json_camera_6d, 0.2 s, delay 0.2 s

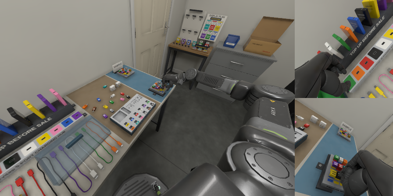R 121 -83 729, -31 58 75, -70 -67 24, 0, tips 21 44 80, 17 48 125, 6 44 74, -10 41 66, -22 39 60. L -576 266 236, -5 70 72, 64 57 -51, 10, tips 15 -29 124, 16 -64 125, 6 -43 74, -10 -40 66, -21 -39 60. Base. Head -29 40. Camera 508, 5 -70 -72
{"right": {"position": [0.121, -0.083, 0.729], "rotation": [-0.646, 0.453, -0.614, -0.699, -0.674, 0.238], "gripper": 0.000, "thumb": [0.021, 0.044, 0.080], "index": [0.017, 0.048, 0.125], "middle": [0.006, 0.044, 0.074], "ring": [-0.010, 0.041, 0.066], "little": [-0.022, 0.039, 0.060]}, "left": {"position": [-0.576, 0.266, 0.236], "rotation": [0.767, -0.432, 0.474, 0.639, 0.572, -0.514], "gripper": 0.010, "thumb": [0.015, -0.029, 0.124], "index": [0.016, -0.064, 0.125], "middle": [0.006, -0.043, 0.074], "ring": [-0.010, -0.040, 0.066], "little": [-0.021, -0.039, 0.060]}, "base": [0.000, 0.000, 0.000], "head": [-0.498, 0.700]}

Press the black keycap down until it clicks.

{"right": {"position": [0.119, -0.068, 0.741], "rotation": [-0.647, 0.454, -0.612, -0.699, -0.674, 0.238], "gripper": 0.000, "thumb": [0.021, 0.045, 0.080], "index": [0.017, 0.048, 0.125], "middle": [0.006, 0.043, 0.074], "ring": [-0.010, 0.041, 0.066], "little": [-0.023, 0.039, 0.060]}, "left": {"position": [-0.576, 0.268, 0.234], "rotation": [0.767, -0.433, 0.473, 0.639, 0.571, -0.515], "gripper": 0.010, "thumb": [0.015, -0.030, 0.124], "index": [0.015, -0.064, 0.125], "middle": [0.006, -0.043, 0.074], "ring": [-0.010, -0.041, 0.066], "little": [-0.021, -0.039, 0.060]}, "base": [0.000, 0.000, 0.000], "head": [-0.497, 0.700]}
